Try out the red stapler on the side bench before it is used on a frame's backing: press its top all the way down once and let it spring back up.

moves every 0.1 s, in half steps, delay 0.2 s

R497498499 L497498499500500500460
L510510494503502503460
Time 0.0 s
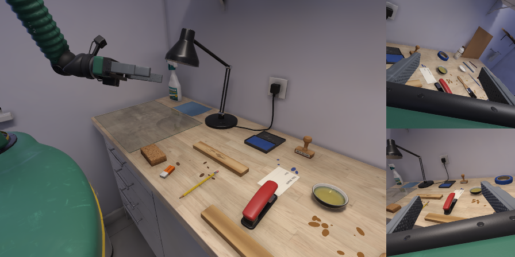C527 R520556267539507592592500461110e498473200 L474532393598515487493464407110e402453366

L532528483507504506460
L554544474510508509460
L570558465513510512460
L578564462515510516460
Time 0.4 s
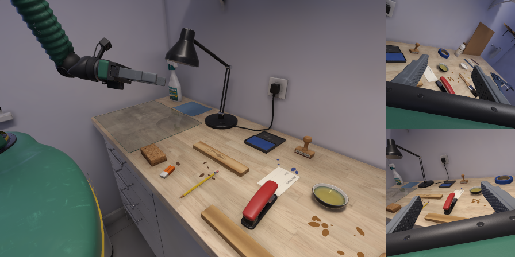C527 R520556267539507592592500461110e498473200 L479536391597518485492467406075e403454367

L579564460516510517460
L577564460517510515461
L577564460517510515500
L577566460516510517500
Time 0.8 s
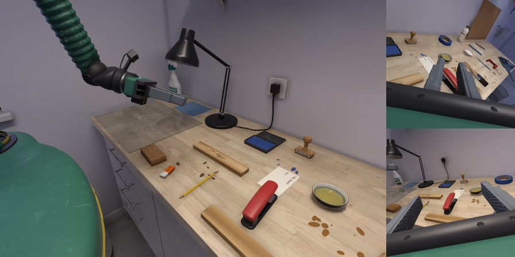C527 R520556267539507592592500461110e498473200 L496550383593530480487476404017e412458371

R498496501 L575566461516510517500
L575566461517510515500
L574566464517510515500
L572568465517510515500
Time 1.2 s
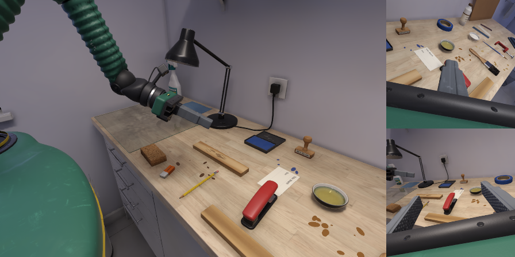C527 R520556267539507592592500461110e498473200 L513565375587542476480485403000e424464374

L572570465517510515500
L566568467515508516500
L560562472514508514500
L547552477513506512500
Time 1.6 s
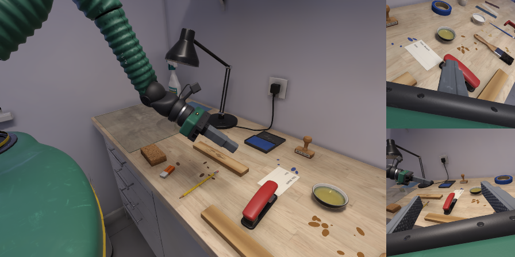C527 R520556267539507592592500461110e498473200 L529580367580554474473494404000e438473375

L536540483510504509500
L520524492507502506500
L506508498
hold
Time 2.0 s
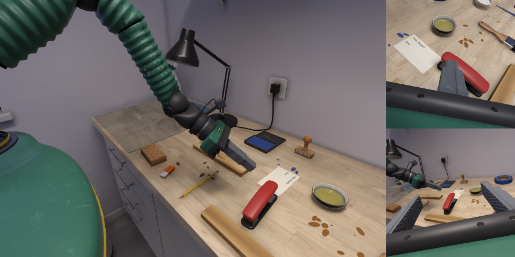C527 R520556267539507592592500461110e497473200 L539591362575562475469499405000e449481372

hold
hold
hold
hold
L496496500
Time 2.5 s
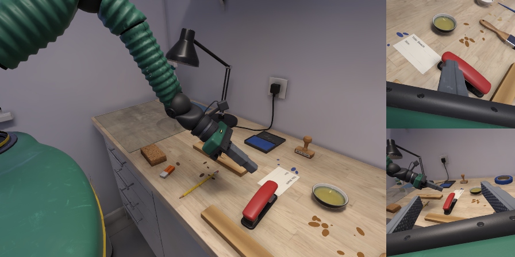C527 R520556267539507592592500461110e497473200 L540592362574562476469500405000e450482372

hold
L496496501
L496496501
hold
L503498497
L523502488
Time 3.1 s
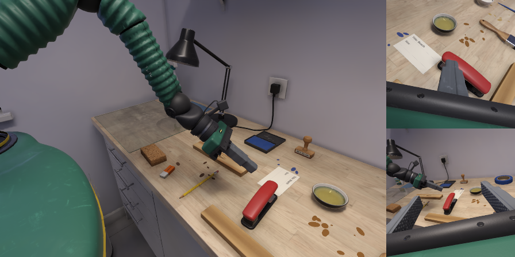C527 R520556267539507592592500461110e498473200 L539592362574562476469500405000e450481372

L544508480
L552518479
L544530480
L526534490
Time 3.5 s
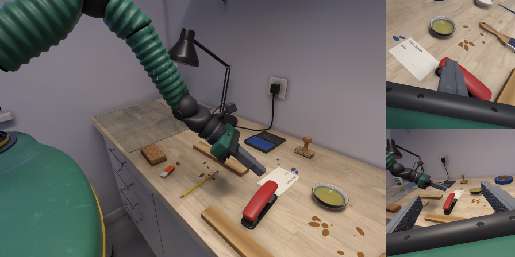C527 R520556267539507592592500461110e498473200 L546593359574562475469500405000e453484370

L510534498
L501530504
L500526504
L499520503
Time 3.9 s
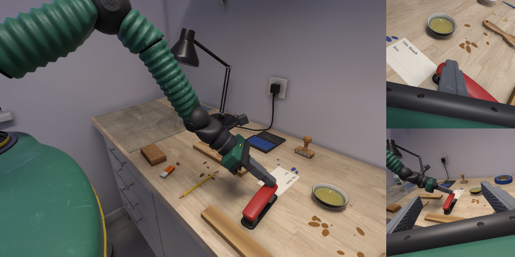C527 R520556267539507592592500461110e497473200 L552601357574562475469500405000e458492370

L498518501
L496514500
hold
L496514500
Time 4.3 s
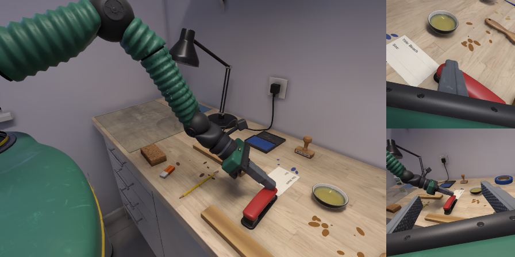C527 R520556267539507592592500461110e498473200 L552604357575561475469500405000e459496370

hold
L496512500
L495500498
L492482497
L490460496
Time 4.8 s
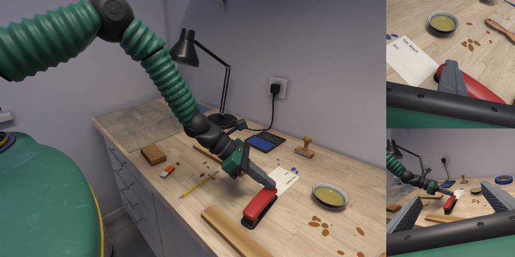C527 R520556267539507592592500461110e498473200 L552604357575561476469500405000e459496370

L484444498
L471430503
L457424511500502500540
L443428519500502500540
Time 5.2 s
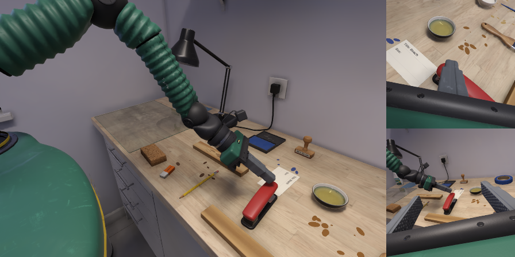C527 R520556267539507592592500461110e498473200 L550595357574562476469500405000e457489369

L435438520500502500540
L437450519498500501540
L446462515498500501540
L459474510500502500540
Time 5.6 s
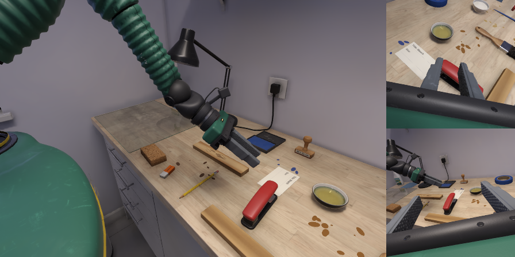C527 R520556267539507592592500461110e498473200 L539582361574562476469500405038e446475369

L473482507500502500540
L484490504500500500537
hold
hold
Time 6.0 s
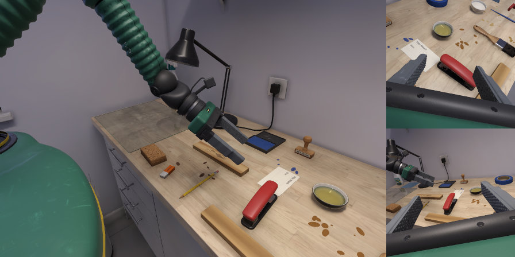C527 R520556267539507592592500461110e498473200 L532577363574563476469500405088e440469369

hold
hold
hold
hold
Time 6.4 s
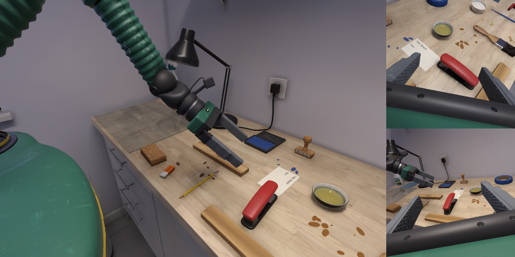C527 R520556267539507592592500461110e498473200 L531577363574563476469500405110e439468369

hold
hold
hold
hold
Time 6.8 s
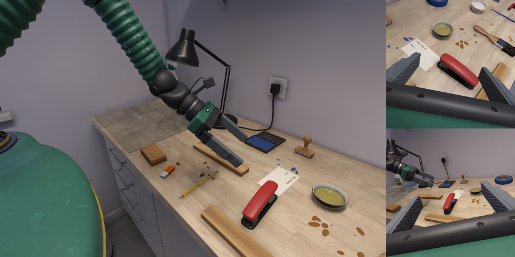C527 R520556267539507592592500461110e498473200 L531577363574563476469500405110e439468369

done
